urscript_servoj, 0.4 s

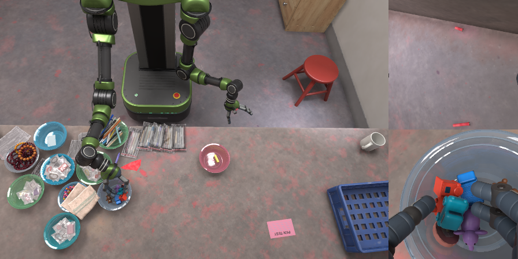R joints 3 43 65 57 -81 68, 828 -134 460, 63 24 -74, 20 -97 -15, 35, tips 0 -27 145, 12 26 147, -12 25 146. L joints 56 -11 122 22 -102 39, 332 536 299, 31 57 -76, 21 -82 -53, 126, tips 0 75 145, 12 -74 147, -12 -74 147. Torso joints 51. Camera 1069 140 1672, -43 7 -90, 2 100 7
servoj([0.0569, 0.7540, 1.1344, 0.9879, -1.4224, 1.1803]) # right
rq_move(183) # right
set_thumb([0.000, -0.027, 0.145]) # right
set_index([0.012, 0.026, 0.147]) # right
set_middle([-0.012, 0.025, 0.146]) # right
servoj([0.9809, -0.1936, 2.1352, 0.3851, -1.7850, 0.6783]) # left
rq_move(0) # left
set_thumb([0.000, 0.075, 0.145]) # left
set_index([0.012, -0.074, 0.147]) # left
set_middle([-0.012, -0.074, 0.147]) # left
set_torso([0.051])

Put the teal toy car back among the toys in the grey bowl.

servoj([0.0635, 0.7701, 1.0942, 1.0164, -1.4259, 1.1732]) # right
set_middle([-0.012, 0.024, 0.146]) # right
